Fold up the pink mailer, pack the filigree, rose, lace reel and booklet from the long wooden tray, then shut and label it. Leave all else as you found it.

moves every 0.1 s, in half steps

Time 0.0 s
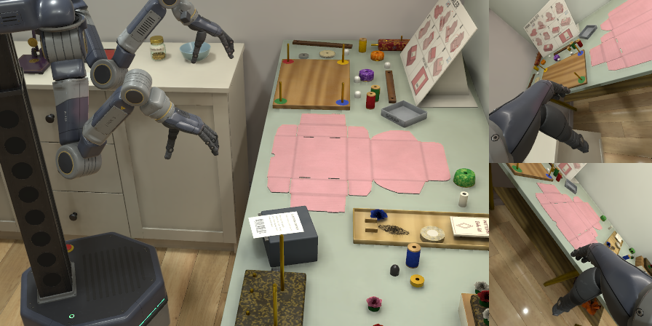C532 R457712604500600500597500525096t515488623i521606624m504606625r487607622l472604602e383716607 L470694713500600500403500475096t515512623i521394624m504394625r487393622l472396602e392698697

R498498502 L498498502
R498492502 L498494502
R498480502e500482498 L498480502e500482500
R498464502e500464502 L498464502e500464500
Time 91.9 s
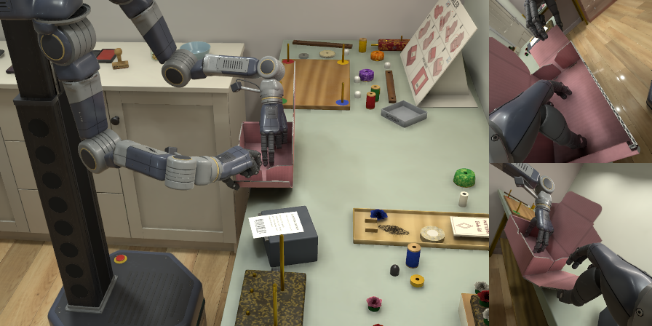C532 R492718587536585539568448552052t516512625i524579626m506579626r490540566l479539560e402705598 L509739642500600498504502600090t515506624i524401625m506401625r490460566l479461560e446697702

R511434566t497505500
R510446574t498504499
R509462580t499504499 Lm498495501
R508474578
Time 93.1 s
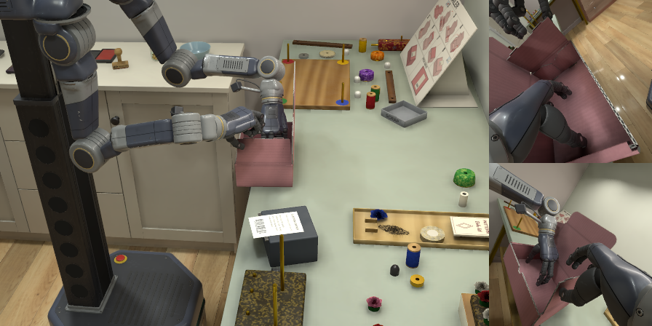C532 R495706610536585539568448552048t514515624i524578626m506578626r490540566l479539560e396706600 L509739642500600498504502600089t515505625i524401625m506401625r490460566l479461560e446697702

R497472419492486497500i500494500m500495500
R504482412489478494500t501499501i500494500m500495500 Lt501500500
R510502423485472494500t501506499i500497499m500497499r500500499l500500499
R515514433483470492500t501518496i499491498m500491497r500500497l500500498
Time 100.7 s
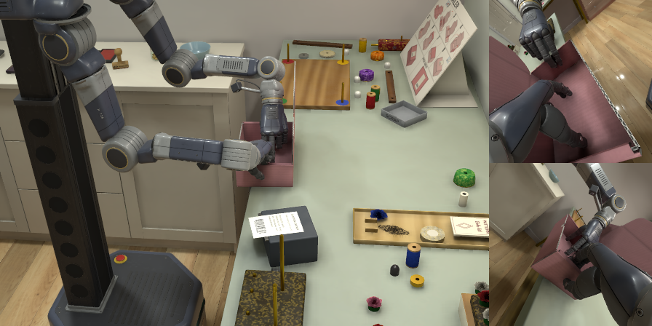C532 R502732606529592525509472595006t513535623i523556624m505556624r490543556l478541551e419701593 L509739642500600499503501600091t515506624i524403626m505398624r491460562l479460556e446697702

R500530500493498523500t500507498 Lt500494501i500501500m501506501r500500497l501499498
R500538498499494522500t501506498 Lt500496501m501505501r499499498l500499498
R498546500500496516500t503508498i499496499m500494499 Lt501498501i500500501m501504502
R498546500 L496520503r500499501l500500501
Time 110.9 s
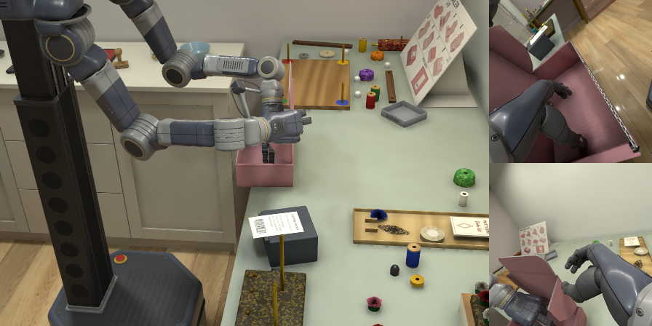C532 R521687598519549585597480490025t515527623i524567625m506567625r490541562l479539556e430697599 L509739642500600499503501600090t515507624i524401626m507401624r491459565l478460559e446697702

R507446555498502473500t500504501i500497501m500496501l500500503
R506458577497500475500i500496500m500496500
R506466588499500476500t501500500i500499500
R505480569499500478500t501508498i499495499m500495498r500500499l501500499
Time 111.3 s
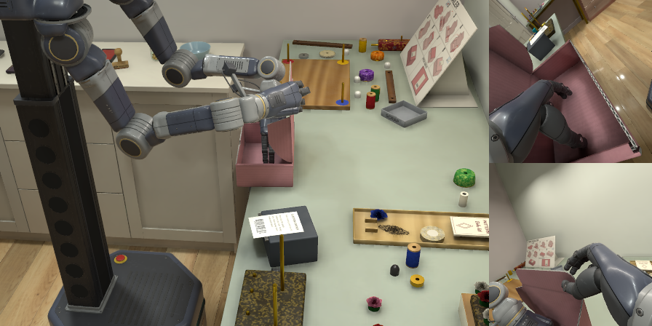C532 R523677613528546584592461491018t515531624i524564625m506563625r490540566l478539559e425699605 L509739642500600499503501600090t515507624i524401626m507402624r491459565l478460559e446697702

R502492533499500478500t500503500i500497500m500497500r500500501l501500500
R499500506499500478500t500503500i500495500m500496500
R497502504499500478500t500497500i500496500m500497501r500500501l500500501
R496504503499500480500i500495500m500496500
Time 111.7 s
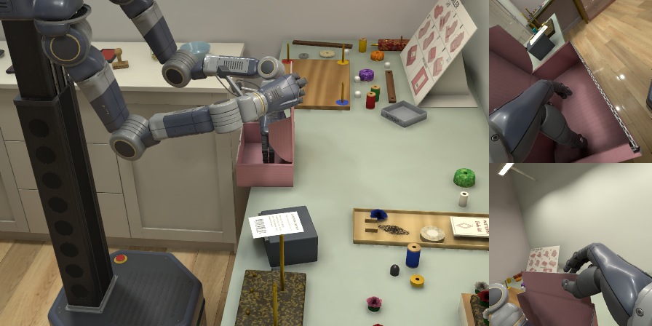C532 R524676617536542583584446491011t515533624i524559625m506559625r490541566l479539559e421701606 L509739642500600499503501600090t515507624i524401626m507402624r491459565l478460559e446697702

R491508505498500484500i500495500m500495500
R491512505498500482500i500495500m500495500
R494516503499498478500i500495500m500495500
R496524503498498473500t500505499i499497499m500498499
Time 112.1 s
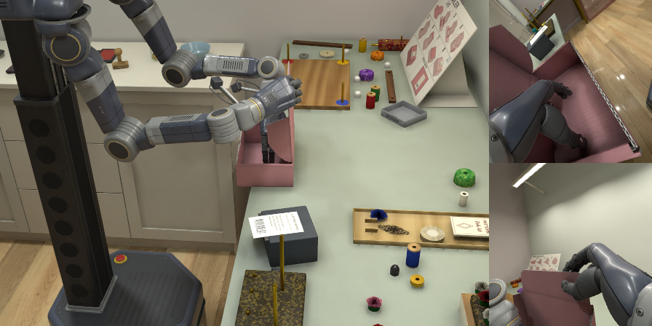C532 R522677617542537583574434492009t516530624i524555626m506553625r490541565l479539560e417702606 L509739642500600499503501600090t515507624i524401626m507402624r491459565l478460559e446697702

R495528505496498467500t501517495i498492496m499494496r500500498l500500498
R497536506497500465500t500527490i497487493m499490493r500500497l501500497
R501546506497500465500t499525490i496484493m499490494r500500497
R507552505495500465500t496520492i495478491m499492496r500500497l501501497
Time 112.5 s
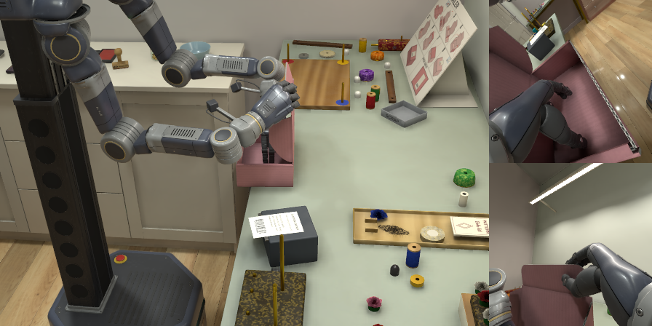C532 R521681617550526582554416493000t521542621i524559626m506548622r490541562l479539557e416702606 L509739642500600499503501600090t515507624i524401626m506402624r491459565l478460559e446697702

R512562504495500465500t498519491i496480492m499492496r500500497
R516568504494500467500l500500498
R518568504494500467500m499487493r500500497l500500498
R513550506496498473500
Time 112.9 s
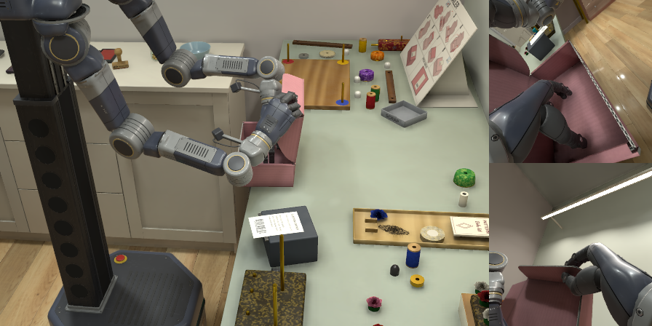C532 R523687616557514581529404496000t523544621i526556626m510555625r490541560l479540554e422700606 L509739642501600499503501600090t514506624i524401626m506401624r491459565l478460559e446697702

Ri494483493r500501497l500501498
hold
R517546506
Rr499501499l500501498
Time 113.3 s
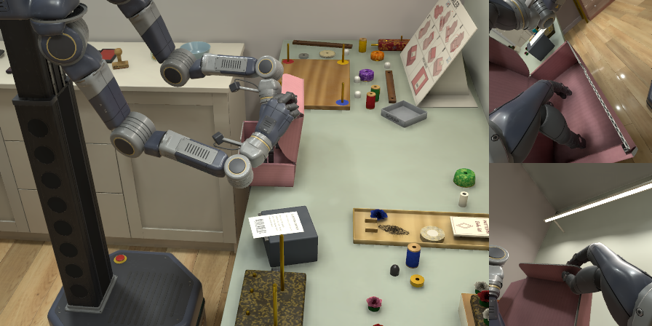C532 R523688616559514580525403498000t523546621i523558626m509556625r490542557l479541552e423700606 L508738642501600499503501600090t512506624i524401625m506400624r491459565l478460559e446697702

R513546508504494499500
hold
hold
R503536508505492507500t498508496i499490496m498492496
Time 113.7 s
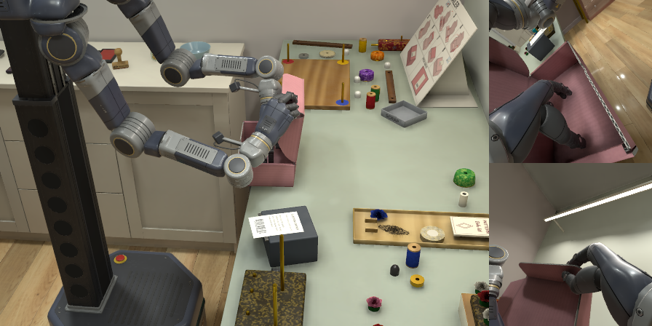C532 R523688616560514579525403499000t523546621i523558626m509556626r490543556l478541551e423700606 L508739642501600499503501600090t512506624i524401625m506400624r491459565l478460559e446697702

R485512510507492521500t500499500i500499500m500499500
R468482496510494530500t501499500i500502500m500501500
R456452470508498533500t502500499i500504500m500501499
R452450437505502535500i499502499m500500499
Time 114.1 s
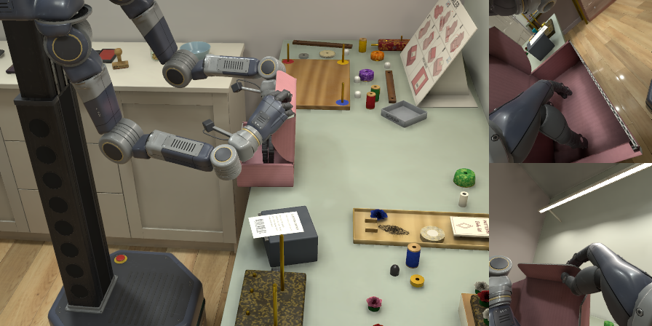C532 R517685614554524581545411496001t523543622i523560626m509558626r490543556l478541551e412703606 L509739642500600499504501600090t516507624i524401626m508401624r491459565l478460559e446697702

R455464411503502535500t500499500i499503500m500502500
R468484423502502529500t497487502i500511500m500510500r500500503l500500503
R487496462t494479503i500515500m500514500r500499504l500499503
Rt494480502i501511499m498512499l501498506
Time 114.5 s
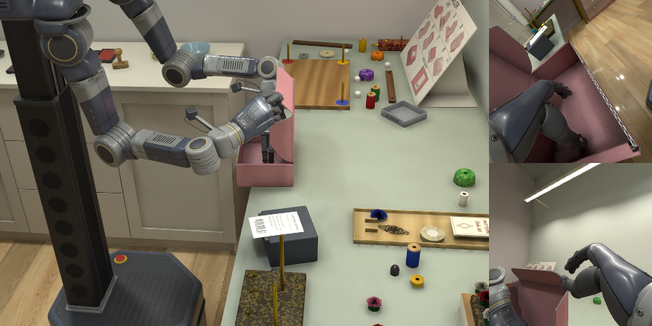C532 R510680599550532580561421493020t521533623i523569626m509567625r490542559l478541553e411704603 L509739642500600499504501600091t515507624i524401626m508401624r491459565l478460559e446697702

Rt495487501i501506499m498507500r501497504l500499504
R500500502500500500500m498503500r500498504l500500503
Rt498497500l500500502
Rr500500502
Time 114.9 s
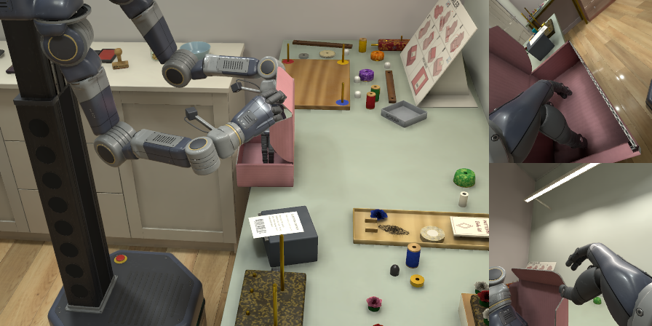C532 R510680599550532580561421493039t516520624i524575625m507574625r490540563l478540557e411704603 L509739642500600499504501600091t515507624i524401626m508401624r491459565l478460559e446697702

R512506500501498506500t499505500i500496500m499495500r500501503l501499502
R534516499506496519500t499504500
R540514515506496519500t499511500i500489500m500488500
R526502548503498508500t500509500i500489500m500495500
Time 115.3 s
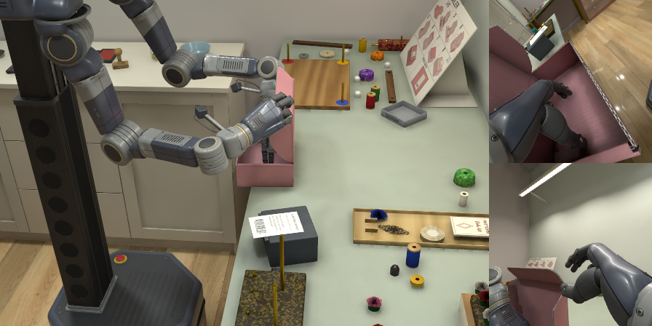C532 R515682600545535582569428493029t515525624i524570625m506568625r490541566l479539559e416702603 L509739642500600499504501600091t515507624i524401626m508401624r491459565l478460559e446697702

R508492576501498496500t500505500i500496500m500495500
R494484590499500490500t500502500i500496500m500497500
R490484571499500492500i500499500m500498500
R495492536t501508498i499495499m500495498r500500498l500500499
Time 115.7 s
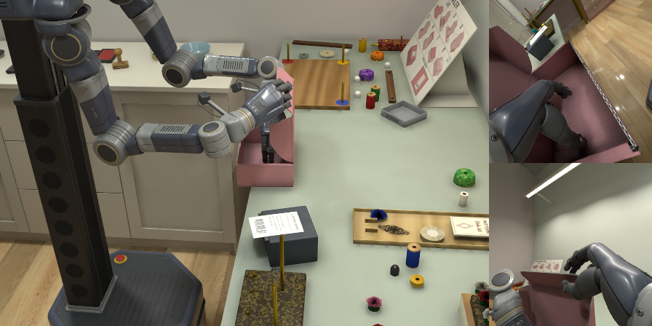C532 R516679617546533583566425493017t515531624i524562625m506563625r490541566l479539559e410704605 L509739642500600499504501600090t515506624i524401626m507401624r491459565l478460559e446697702

Rt500501500i500499500m500498500r500499500l500500501
Rt501508498i499496499m500495498r500500499l500500499
Rt501513496i499493498m500493498r500500497l501500497
Rt503524490i498488495m499488494l501501497
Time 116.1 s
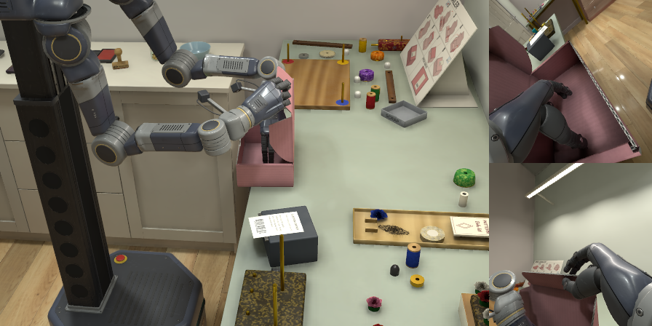C532 R516679618546533582566425493006t516537623i523558624m506557623r490541564l479539558e409704605 L509739642500600498504502600091t515507624i524401626m508401624r491459565l478460559e446697702

Rt503524489i498489496m499490495r500500497l501501497
Rt503521490i499490496m499492496r500501497l501501498
Rm500493498l500500498
Ri499489496m500493497r500501497l500500498
R512502500501500496500t502521491m500492497l500500498
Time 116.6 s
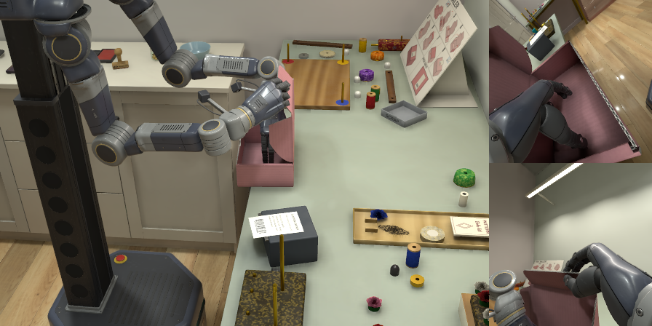C532 R516679618546533583566425493000t516541621i523555623m506553622r490542559l479540554e409704605 L509739642500600499504501600091t515507624i524401626m508401624r491459565l478460559e446697702

R530508500499500490500t502522490i498488496m499491496r500501497l500501498e533490510
R534520499498500482500l500501498
R522534501498500473500t501519492m499492497
R510544503496500467500t502522490i497487495m500490496l500501499
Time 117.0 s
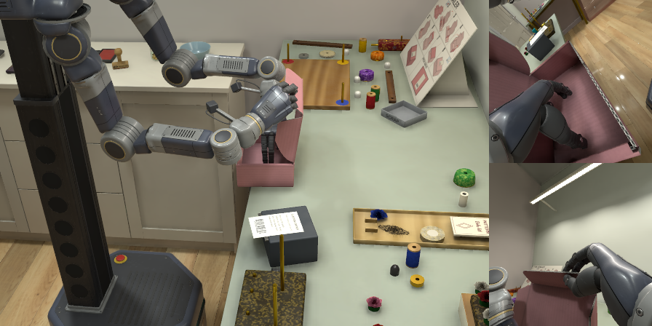C532 R521682617550527582555417494000t516541622i524554624m506553623r490543556l478541552e415702607 L509739642500600499504501600091t515507624i524401626m507401624r491459565l478460559e446697702

R508550503495500465500m500489495
R512552504495500463500i497489495
R514552504495500463500m498488493
R510542503496500473500
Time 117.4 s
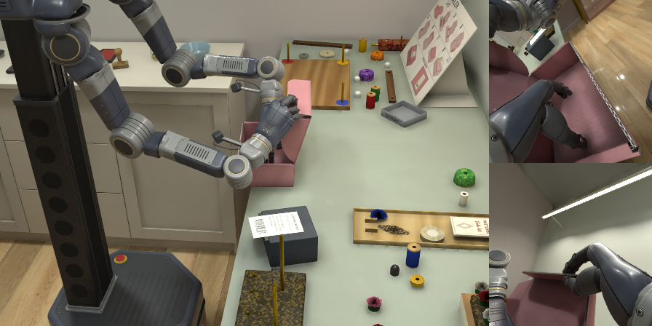C532 R523691617556514581529404496000t515541622i524552624m509555624r490543556l478542551e423700607 L509739642500600499504501600091t515507624i524401626m507401624r491459565l478460559e446697702

Ri497491496m496486493
hold
hold
Rt508523489i499493497m502483491
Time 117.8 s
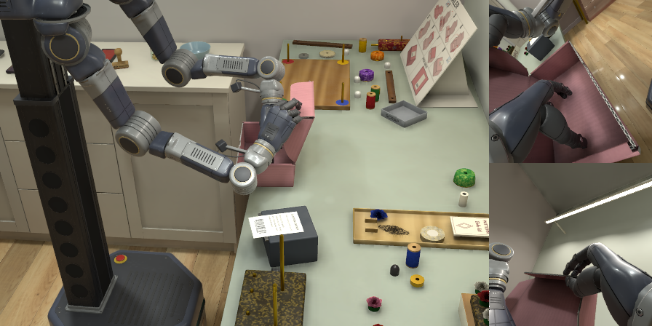C532 R524692617557511581523403497000t511541622i522551623m501557625r490543556l478542551e425699607 L509739642500600499504501600090t515506624i524401626m507401624r491459565l478460559e446697702

R502512500499500504500
hold
R502514500
R502514500t510523489m503482491
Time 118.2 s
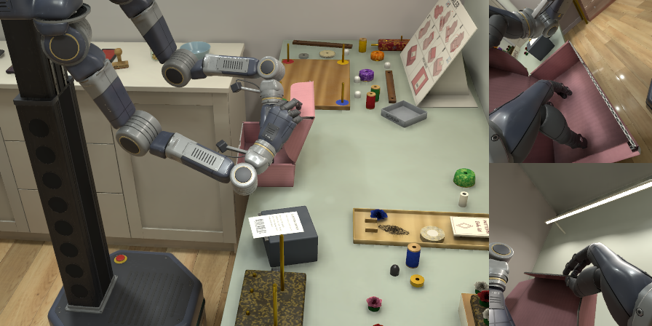C532 R524692617557510581522403497000t511541622i523551623m502557625r490543556l478542551e426698606 L509739642500600499504501600090t515506624i524401626m507401624r491459565l478460559e446697702

R502514500
R502514500
Rt507520491i498493497m500484492
R490490503500498516500t502508497i499497499m499493497
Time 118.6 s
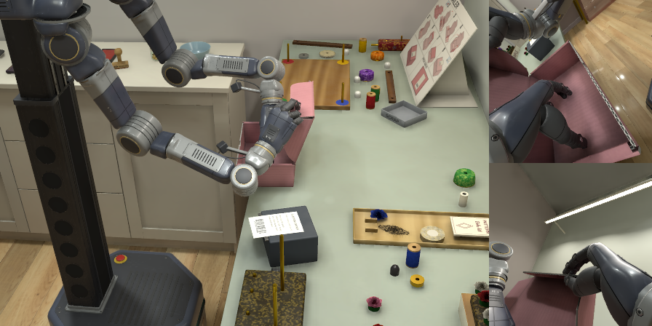C532 R524693617557510581523403497000t514541622i523552624m507557625r490543556l478542551e426698606 L509739642500600499504501600090t515507624i524401626m507401624r491459565l478460559e446697702

R473460502502498531500t499499500i500499500m499500500
R464440483503502539500t499498500i500501500m498502501
R462438453503504539500t499500500i500499500m499501501
R460454422501504536500t500500499i500500499m499502500
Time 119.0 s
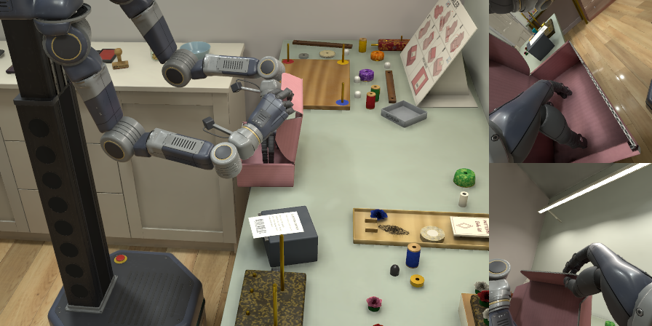C532 R518683613553523581546411495003t513538623i523554624m506558625r490543556l478542551e414703606 L509739642500600499504501600090t515506624i524401626m507401624r491459565l478460559e446697702

R458474408501504536500t500497499i500503499m499505500
R469488431501504526500t501485500i501516500m500514500r500499502l501498502
R487496474t501481501i500517501m501515500r500498506l500499503
Rt501485502i500516502r500499505l501498506
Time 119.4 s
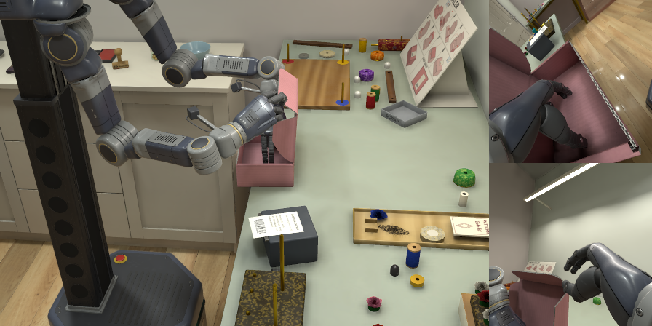C532 R511680599550533580562421494026t514527623i524566624m505569625r490541558l478540553e413703604 L509739642500600499504501600091t515507624i524401626m508401624r491459565l478460559e446697702

Rm501505500r500499503
Rr500500502l500500503
R500500500r500500502l500500502
R492504501499502504500r500500502l500500502
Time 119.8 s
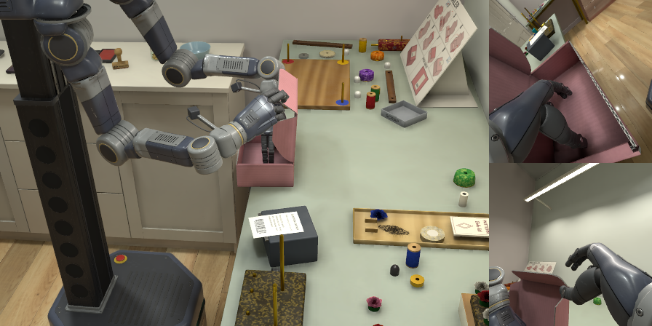C532 R511680599550533580561421494039t514520624i524574626m506574625r490541562l478540558e413703604 L509739642500600499504501600091t515507624i524401626m508401624r491459565l478460559e446697702

R472510500496506518500r500500502
R455516502490510529500r500500502 L495512505
R449518503490510533500 L495492505
R451520506490510533500r500500502 L489464505504496503500t500494501i500507500m499505501
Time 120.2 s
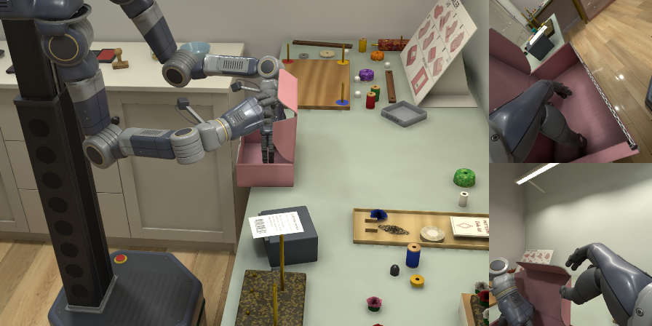C532 R503683599548546575574434493039t514519624i524574626m506574625r490541565l479540559e403705604 L508738642499600499504501600089t515505624i524401626m507400625r491459565l478460559e446697702

R451520506490512533500r500499501 L475428503501488504500t501483502i499512501m499511500r499500498l501500498
R452520510488512531500t501495500i500505500m500505500 L462408511501482506500t501472501i499517500m499515499r500500497
R459522517486510528500 L465408524498478512500t500499499i500502500m500503500r500500501l500501501
R470528526482508528500 L477424537498474518500t499500498i501505499m500507500
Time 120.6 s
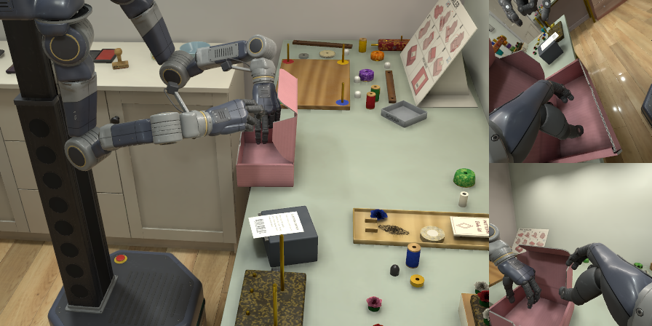C532 R493689601541563566587452491046t515516624i524577626m506578625r490540566l479540559e391705603 L502721645495600499491501600055t516485626i523416626m506413625r490460563l479461557e443698703

R485534536476506525500t500498500i500502500 L493452552495472522500t499501498i501509499m500512500
R494538544473506523500 L504472561495472522500t500494499i500510499m500512500
R497538550471506522500 L509480568495472522500t500489500i500506500m500511500
R497540552471504522500 L509482572493474521500t500496500i500505500m500505500
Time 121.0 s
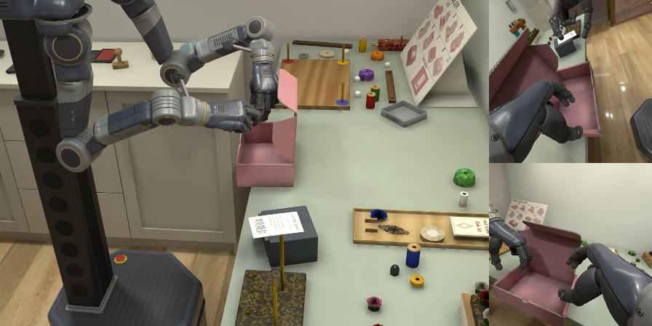C532 R491698610530581550595468495050t515514624i524579626m506579625r490540566l479540559e387705601 L502713657480598493470501595047t515485624i524423625m506424625r490460566l478461559e443699706

R497528538480504515500 L507488551494482515500t500497500
R498512516491502507500 L503496521499492508500t500497500
Lt501489499i499504500m500505499r500500499l501499499
Lt500498500i500501500m501500500r499500500l501500500
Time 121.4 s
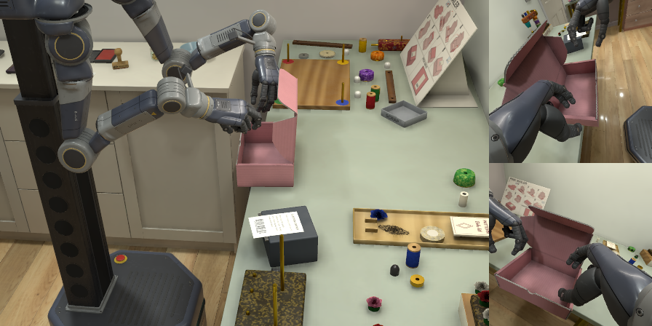C532 R491702614525587542597475496050t515514624i524579626m506579625r490540566l479540559e388705601 L503711664473596488462501592037t515479624i524428625m506428625r490460566l478461559e443698707

R497504506496500501500 L501498508500496502500t500495499i500503500m500502500
R499516520489500507500 L504494529497490506500t500503500i500498500m500498500r500500501
R505528537482500512500t500493500i500507500m500507500 L510492544494484511500t500502500m500499500
R518536549476502517500t500485500i500515500m500515500 L517492553490478515500i500498500
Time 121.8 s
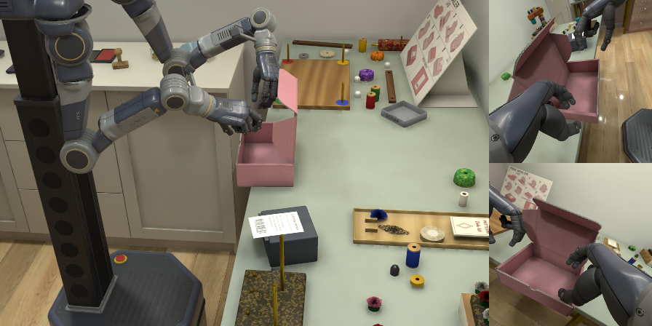C532 R491705618520591535598479498052t515513624i524580626m506580625r490540566l479540559e389705600 L504710669469594484455500589035t515478624i523428625m506428625r490460566l479461560e444698708

R531536557471504518500 L523492554488474517500
R544534560467504518500m500509500 L527492552485472518500
R552534561467502518500 L528494550485472518500
R553538558469502518500 L528494548485472518500
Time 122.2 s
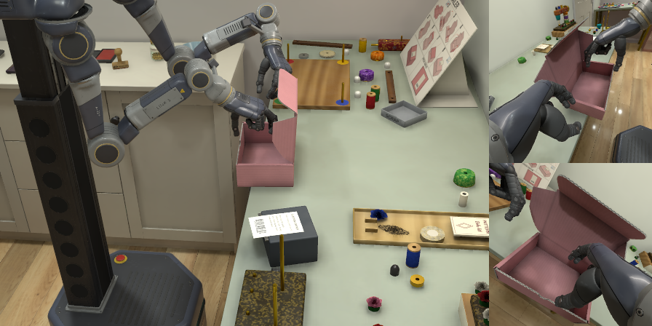C532 R500714630507599513600493498079t515500624i524594626m506594625r490540566l479540559e405704606 L510709680462587468438502578036t515479624i524427625m506428625r490460566l479461560e446697711

R542550546474502513500 L530494544485474518500
R528572530485502506500 L533496537487474518500
R517586512 L537496527486472516500t500503500i500497500m500496500
R506584501 L544496516484472512500
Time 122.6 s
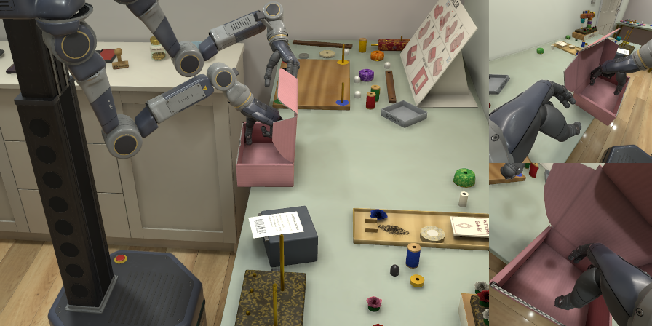C532 R508729637500600500600500498080t515499624i524594626m506594625r490540566l479540559e412703610 L518707688459576450423500564037t515479624i524427625m506427625r490460566l479461560e450694713

R501570496500500498500 L552498507483472510500
R500554498 L557500496483472510500
R498538498 L560500490481472510500
R496520497 L560502486481470508500
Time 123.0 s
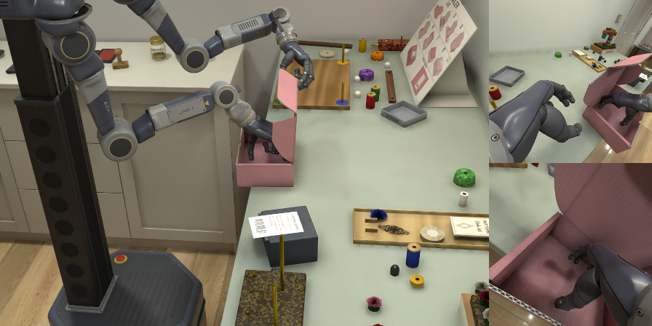C532 R509739637501600500600499497081t514498624i524594626m506593625r490540566l479540559e410703609 L531707687466565432411501546042t515482624i524424625m506424625r490460566l479461560e454691713

L557504481483470508500
Rm500502501 L548504472483472510500
Rt501503501m501503501 L530506454481474508500
L506510424484476502500
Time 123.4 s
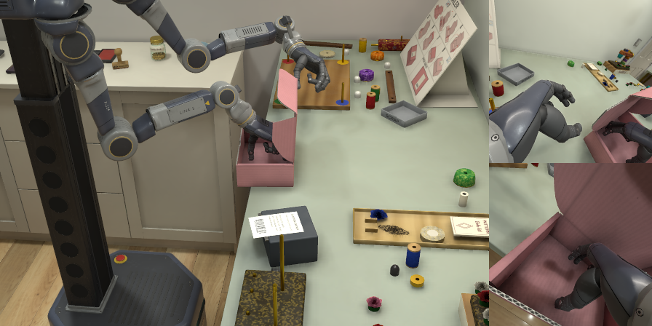C532 R509739637501600500600499497081t514497624i524594626m506592625r490540566l479540559e410703609 L541707680478552418404500526043t515482624i524424625m506424625r490460566l479461560e455691709

Rm501504501 L476510426488480498500
Rt502504500m501505501 L442506466492486497500
Rt501505500 L426506496497486496500
R492520497t501505500m500505501 L428512498498482498500
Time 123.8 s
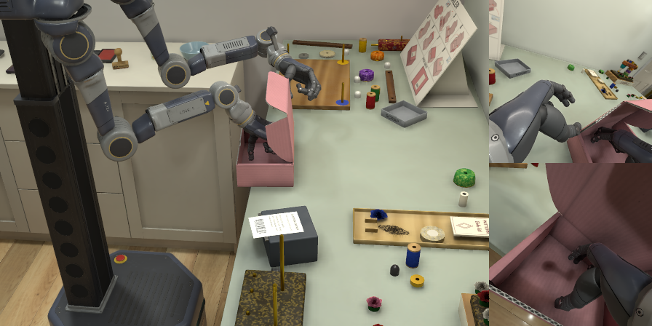C532 R509739637501600500600499497081t515498624i524594626m506593625r490540566l479540559e410703609 L532709671490547412401503513040t515479624i524424625m506424625r490460566l479461560e437701703

Rm500505501 L439512488500480500500t500504501
Rm501505501 L455504474500478500500t500506501
Rm501505501 L473494464500480500500t500507501
Rt502505501 L489480460500482502500t501508501
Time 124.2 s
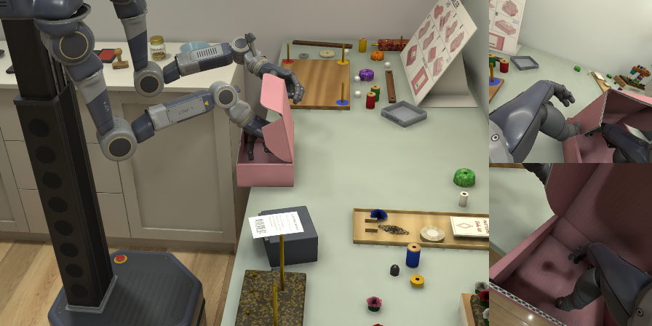C532 R508739637502600500600498497080t514498624i524594626m506593625r490540566l479540559e410703609 L522710667505547412400504497040t514479624i524424625m506424625r490460566l479461560e419705702

Rm501506501 L504470458500486502500t501508501
L512468457500492500500
L514470459500500498500t502496500i500505500m500504500
Rt502505502 L503478462500508500500t502494500
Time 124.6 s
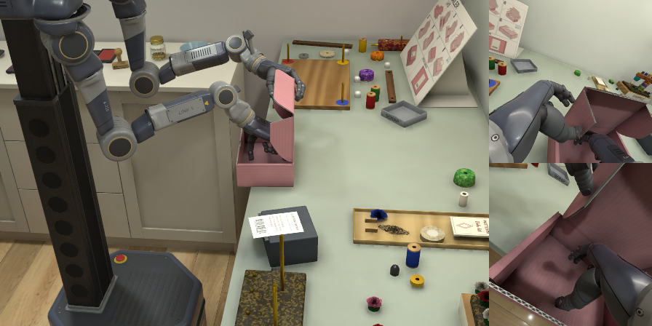C532 R508739637501600500600499497080t515499624i524594626m506594625r490540566l479540559e410703609 L524703658510547412401504491046t513485625i524425625m506424625r490460566l479461560e419705702

L496488469500514500500m500504500
L499494474500514500500t501494500i500499500m500499500
Rt502503501m500504501 L503498476500514500500t502494500
Rt501505500i500498500m500498500 L505498478500514500500t502496499i500502500m500501500
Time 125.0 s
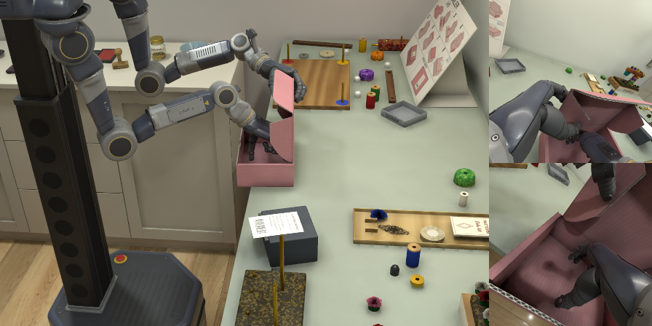C532 R509739637501600500600499497080t514499625i524594626m506594626r490540566l479540559e410703609 L523702653501547412400504501036t513477624i524427625m506426625r490460566l479461560e423704701

Rt501510501i500496501m500495500r500500497l500500498 L504500482500512500500t503495499i500505500m500504500r500500498l500499499
Rt501516501i499493501m500492500 L506500487500510500500t502495499m500505500l500499498
Rt501514501m500493500r500500497l501500497 L504500488500508500500i500504499m500504499r500500497
Rt501513501i500498500m500494500r500500497 L503498490500506500500t502495499i500504499m500503499l500500498
